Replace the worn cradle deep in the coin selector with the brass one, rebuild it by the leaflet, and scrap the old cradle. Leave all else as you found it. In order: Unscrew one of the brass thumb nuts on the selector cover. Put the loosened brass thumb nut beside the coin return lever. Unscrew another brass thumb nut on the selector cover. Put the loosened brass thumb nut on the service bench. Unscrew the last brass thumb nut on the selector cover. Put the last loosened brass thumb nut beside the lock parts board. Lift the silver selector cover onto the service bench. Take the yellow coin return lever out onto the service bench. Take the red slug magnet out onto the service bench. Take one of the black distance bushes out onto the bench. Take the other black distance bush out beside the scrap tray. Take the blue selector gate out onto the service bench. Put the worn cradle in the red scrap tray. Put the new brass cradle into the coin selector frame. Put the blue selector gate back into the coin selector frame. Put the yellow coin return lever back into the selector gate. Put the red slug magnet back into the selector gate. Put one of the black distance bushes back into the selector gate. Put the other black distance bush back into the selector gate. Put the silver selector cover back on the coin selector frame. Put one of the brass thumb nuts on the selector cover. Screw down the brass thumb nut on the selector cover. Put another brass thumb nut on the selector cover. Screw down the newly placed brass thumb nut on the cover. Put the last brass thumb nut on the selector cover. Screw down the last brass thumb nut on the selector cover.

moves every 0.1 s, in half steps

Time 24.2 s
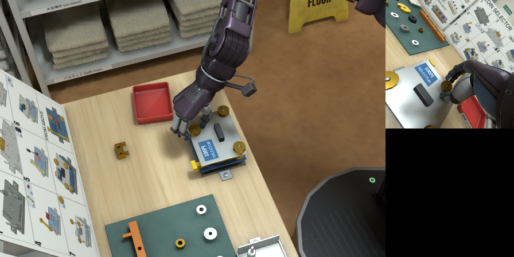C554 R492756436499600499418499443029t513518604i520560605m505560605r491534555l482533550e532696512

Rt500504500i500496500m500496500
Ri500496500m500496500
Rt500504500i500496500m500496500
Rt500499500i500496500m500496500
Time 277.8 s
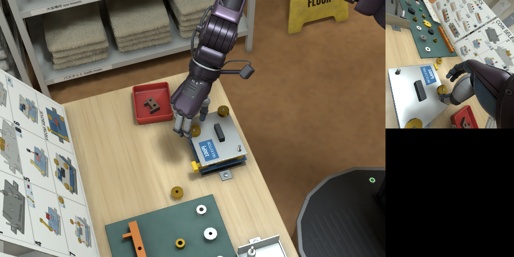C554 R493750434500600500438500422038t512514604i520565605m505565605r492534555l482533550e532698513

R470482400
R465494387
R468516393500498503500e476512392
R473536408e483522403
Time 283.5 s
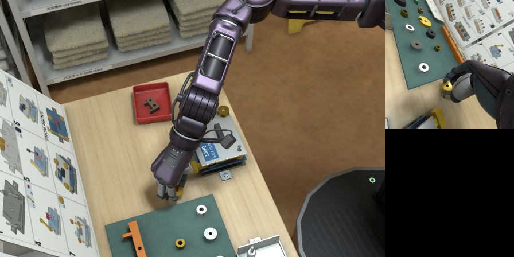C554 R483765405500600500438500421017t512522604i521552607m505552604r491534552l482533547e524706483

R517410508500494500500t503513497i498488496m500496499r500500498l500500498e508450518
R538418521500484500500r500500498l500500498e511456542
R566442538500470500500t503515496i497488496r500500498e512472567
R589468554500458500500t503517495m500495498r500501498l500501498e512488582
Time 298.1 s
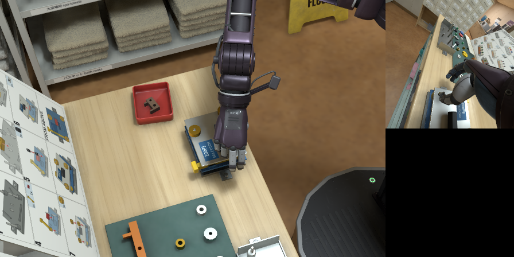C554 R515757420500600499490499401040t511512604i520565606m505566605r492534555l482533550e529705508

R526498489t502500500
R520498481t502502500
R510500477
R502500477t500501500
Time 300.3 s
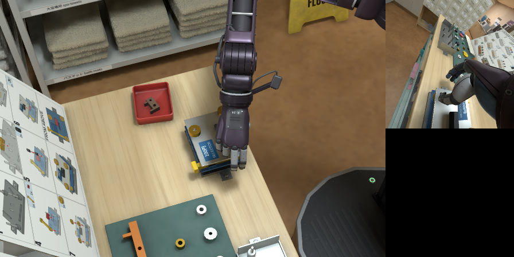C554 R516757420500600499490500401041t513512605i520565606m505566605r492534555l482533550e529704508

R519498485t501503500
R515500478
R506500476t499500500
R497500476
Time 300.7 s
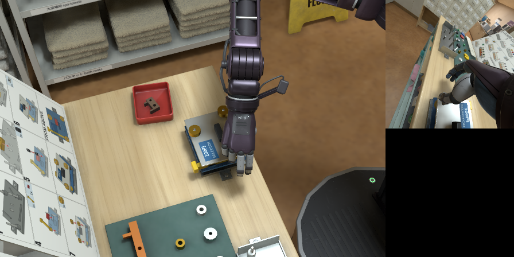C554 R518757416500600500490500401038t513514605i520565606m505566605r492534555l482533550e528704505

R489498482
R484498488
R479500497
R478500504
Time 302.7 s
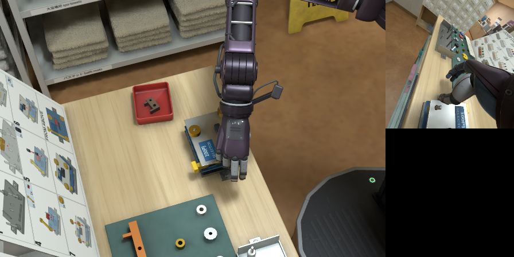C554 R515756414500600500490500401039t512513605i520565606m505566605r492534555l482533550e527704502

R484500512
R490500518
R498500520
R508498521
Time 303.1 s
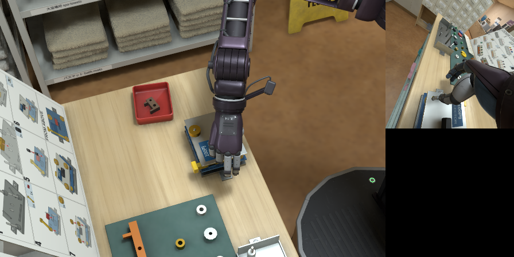C554 R512757417500600499490499401039t512513605i520565606m505566605r492534555l482533550e528705505

R515498516
R522498512
R524500503
R527500494t502500500
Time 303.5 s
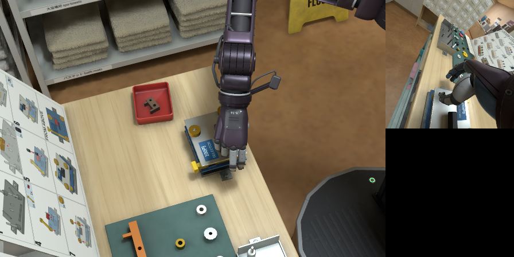C554 R516757420500600499490499401041t511512605i520565606m505566605r492534555l482533550e529705508

R525498499t503502500
R522496512t502503500e508488518
R510496525e511492526
R493496526
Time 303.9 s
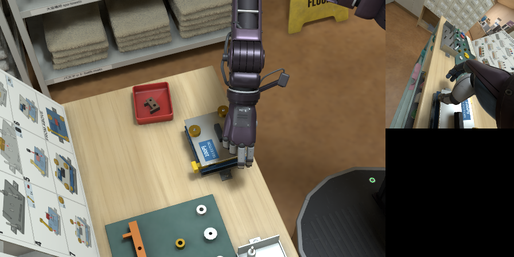C554 R519756422500600499490499401039t513514605i520565606m505566605r492534555l482533550e530704510

R484500521503500500500t499500500
R486500509
R493502502
hold
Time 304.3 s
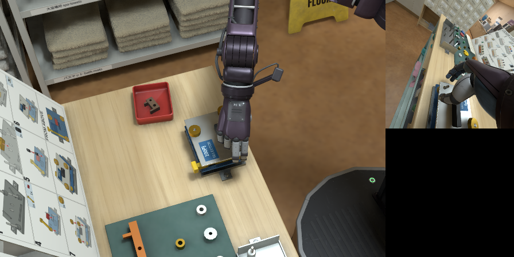C554 R516756425500600500490500401039t512514605i520565606m505566605r492534555l482533550e530704512

hold
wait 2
R501498499t500505500i500494500m500495500
hold
Rt500505500i500494500m500495500
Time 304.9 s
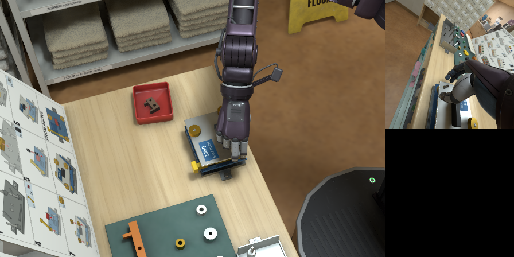C554 R516756425500600500490500401030t512518605i520560606m505561606r492534555l482533550e530704512

Rt500504500i500493500m500494500
Rt500504500i500494500m500495500
Rt500505500i500493500m500494500
Rt500505500i500493500m500494500
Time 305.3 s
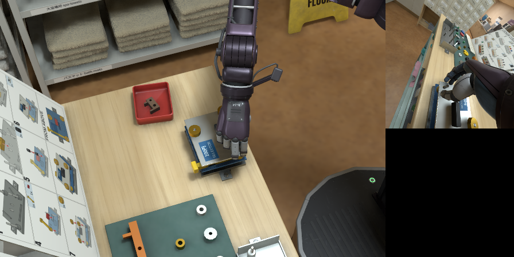C554 R516756425500600500490500401018t513523605i520552606m505555606r492534555l482533550e530704512

Rt500505500i500493500m500494500
Rt500505500i500493500m500494500
Rt500505500i500493500m500494500
Rt500505500m500494500
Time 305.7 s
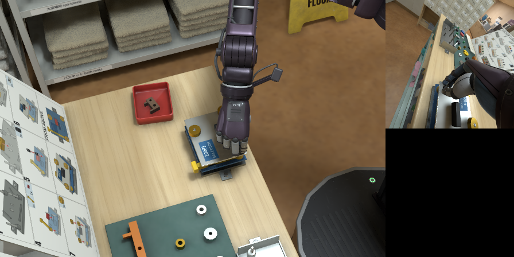C554 R516756425500600500490500401004t513529605i520544606m505547606r492534555l482533550e530704512

Rt500505500m500494500
R503500500500506500500t500506500
R503500500500532500500t500503499i500498499m500499499
R501500499500560500500t501508497i499495498m500497497r500500499
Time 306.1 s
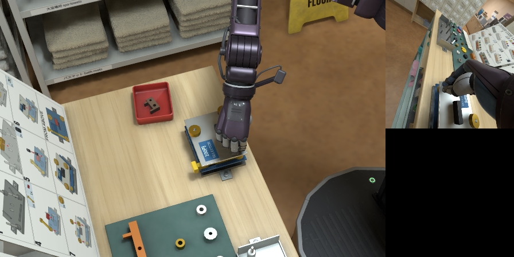C554 R516757425500600501476501403000t513532605i519539604m505543606r492534555l482533550e531704512

R503498497500576500500t501512495i498494498m500495497r500500497l501500498
R503498497500578500500t502514494i498495498m499494497
R503498497500580500500t502515494m499494497
R501498496500580500500t503515493i498494497m499495497r500500498l501500498
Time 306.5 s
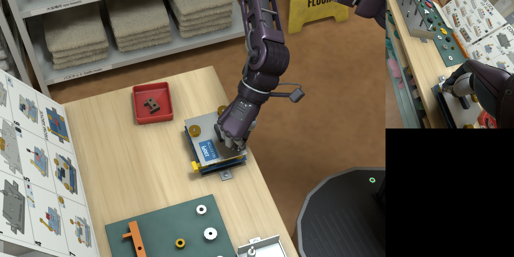C554 R517757425501600501430501429000t511535603i518536603m504539603r492534553l482533548e530701509

R500498494500580500500r500500498e486482450
R500498494500578500500t504515494m500496498r500500498l500500498e491458435
R500498494501578501500r500500498l500500498e499436421
R500498497501572501500r500500498e506432422
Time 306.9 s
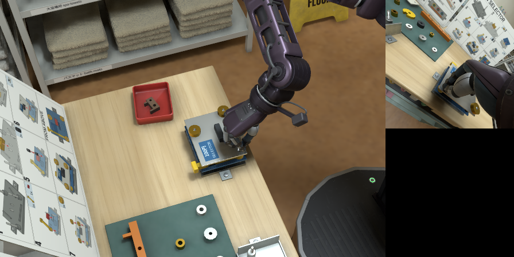C554 R517757425501600500403501474000t510535603i518536603m504540603r492534550l482533545e528694497

R499498499501548501500r500500498l500501498
Rr500501498
hold
Rl500501499
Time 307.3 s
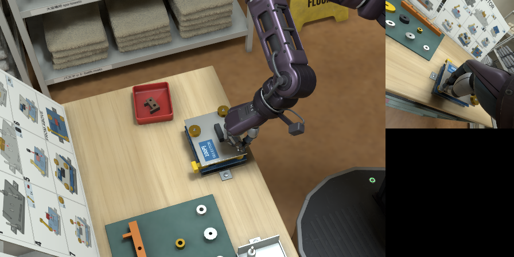C554 R517756425500600500401500488000t510535603i518536603m504540604r492534548l482534544e529689491

R501500499500500500500r500501499
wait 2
Rr499501500
hold
R501500499500500500500
hold
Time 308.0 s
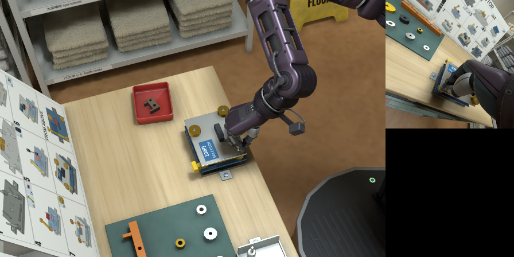C554 R517756425500600499401500489000t510535603i518536603m504540604r491536547l482535543e529689491

Rt503514494i499495498
Rm500496498
Rt503512494i500496498m500497498
Rt502502498i502506502m500506501r500500501l500500501
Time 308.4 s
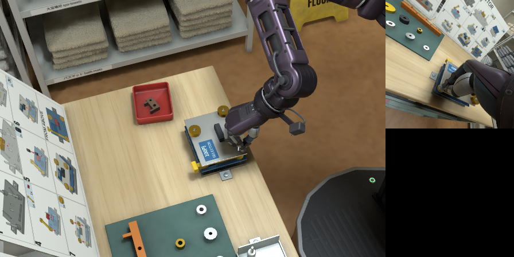C554 R517756425500600499401500489000t511536603i519535603m504540604r491536547l482535543e529689491

Rt501486500i503520503m500519502r500498506l500499503
Rt501477501i504531503m500525502r500499505l500499504
Rt501478501i502523501m500520501
Rt500488501i500513499r500500502
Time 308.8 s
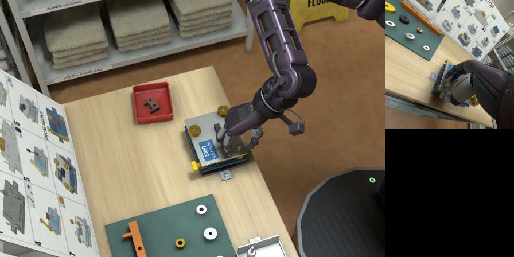C554 R517756425500600499401500489037t512515604i523563606m504565606r491535552l481534547e529689491

Ri498504499m500503500l500500501
Ri498501499m501500500r500500502l500500501
Rt500501500l500500501
Ri499500500l501500501
R501498499500496500500t501501500i499500500m500499499r500500501
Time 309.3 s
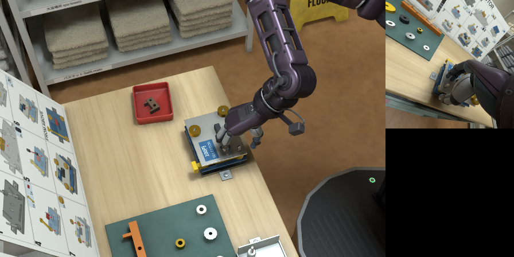C554 R517757425500600499401500489040t512513604i521565605m505566606r491534555l481534548e529689491

R499498499503482500500l501500501e505490513
R499498499503464500500m500499500r500499501
R499498499500452500500
R500500500500444500500l500499501e507506549
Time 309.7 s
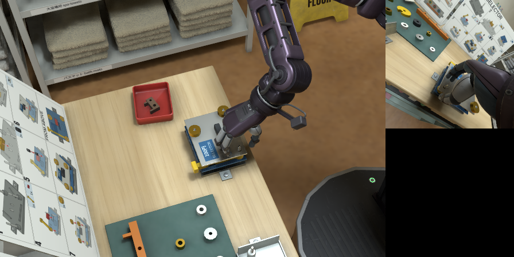C554 R516756425501600500405501468039t513514604i520565605m505565605r491534556l482534549e530689496

R500500500500440500500
R501498499500440500500
R501498499500440500500
R501500499500440500500
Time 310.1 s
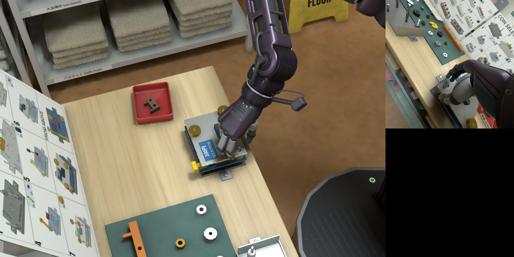C554 R516756425501600501426501433039t513514604i520565605m505565605r491533556l482533550e531690505

R501500499500440500500e509502529
R500500500500440500500
R500498500500440500500
R499498499500442500500
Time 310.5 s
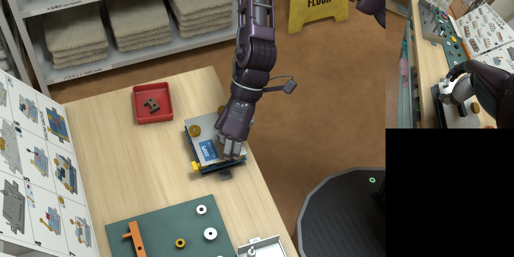C554 R516756425501600501459501409039t513514604i520565605m505565605r491533556l482533550e533691509

R500500497499450501500
R501500499499460501500
R501500499500472500500
R503500500500484500500
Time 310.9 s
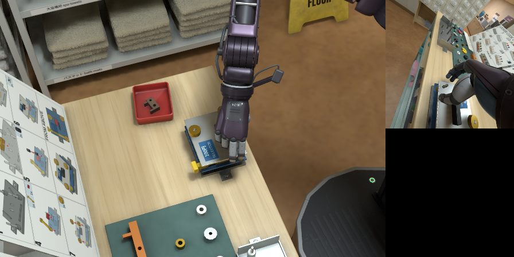C554 R515756425500600500486500401039t513514604i520565605m505565605r491533556l482533550e532695510

R501500499500492500500
hold
hold
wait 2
Rt500505500i500495500m500495500
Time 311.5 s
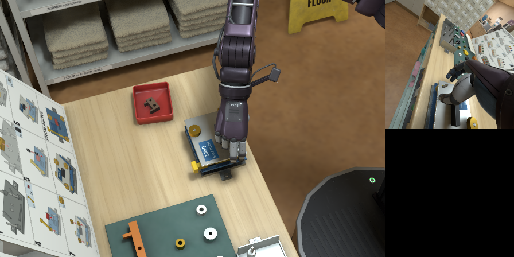C554 R515757425500600500490500401039t513514604i520565605m505565605r491533556l482533550e531696510

hold
Ri500495500m500495500
Rt500504500i500495500m500495500
Rt500504500i500495500m500495500
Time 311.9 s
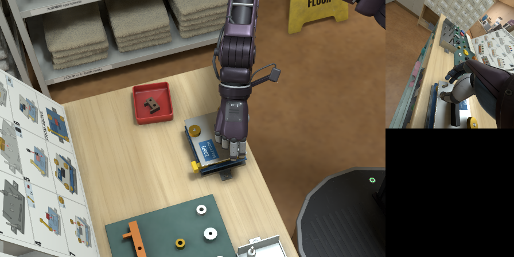C554 R515757425500600500490500401027t513519604i520559605m505558605r491533556l482533550e531696510

Ri500495500m500495500
Rt500504500i500495500m500494500
Rt500504500i500495500m500494500
Rt500504500i500495500m500494500
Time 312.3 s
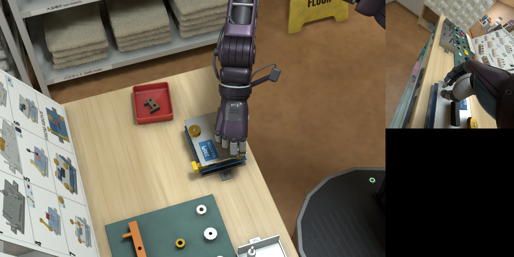C554 R515757425500600500490500401016t513523604i520552605m505551606r491533556l482533550e531696510

Rt500504500i500495500m500494500
Rt500504500i500494500m500494500
Rt500504500i500494500m500494500
Rt499505500i500494500
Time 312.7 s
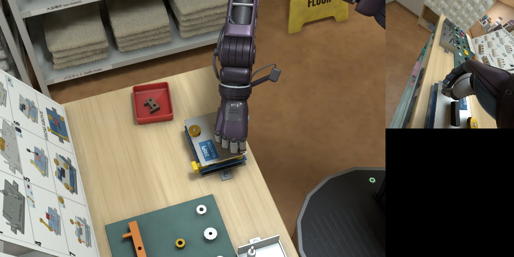C554 R515757425500600500490500401004t513528604i520546606m505544606r491533556l482533550e531696510

Rt499505500
R503500500500510500500t500505500i499498499e504484498
R503500500501536501500t500501500i499496499m500499499e508468497
R504500498501562501500t501506498i498494498m500496498r500500499e507472495
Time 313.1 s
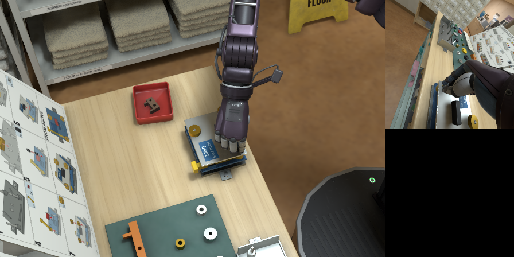C554 R515757425500600501480501402000t512531605i520543606m505542605r491533556l482533550e532693509

R503500500500576500500t502510496i498493497m500495497r500500497l501500498
R501498499499578499500t502512495i498493497m499495497
R500498497499580499500t502513495i498492497m499496498
R501498496499580501500t503514495i497491497m499495498r500500498l501500498
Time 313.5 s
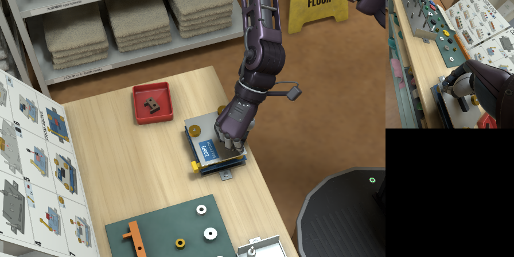C554 R516757425501600501434501425000t512533604i520541605m505538604r491533553l482533548e532691507

R501498496499580501500t503516493i497491496m500495497r500500498e489488450
R500498497500580500500r500500498l500500498e494474435
R498498496500580500500t503517493m499494496r500500498l500500498e498466425
R498498496501570501500m499495498r500500498e505460426
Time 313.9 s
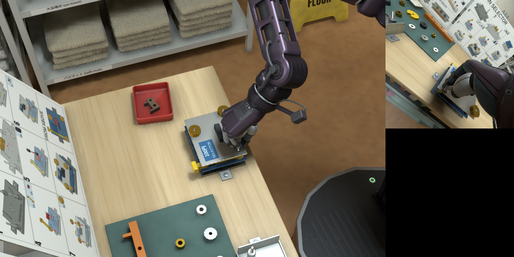C554 R516757425501600500405501469000t512534604i518535603m506537603r492533551l482533546e530687495

R498498496501544501500r500500498l500501498
Rr500501498
hold
Rr500501499l500501499
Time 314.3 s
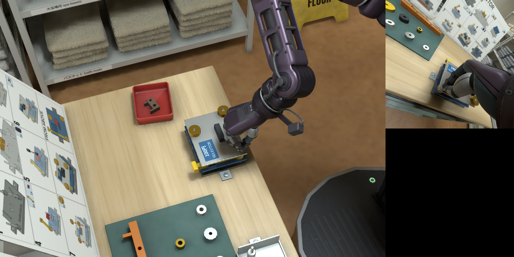C554 R516757425500600500401500488000t512533604i518535603m506537604r492534549l482534544e531684489

R500500497i499497499r500501499
hold
Rr500501499
Rt503518493i498496498m498494497
Rr500501499
Rt502515494i499499499m499497497r500501500
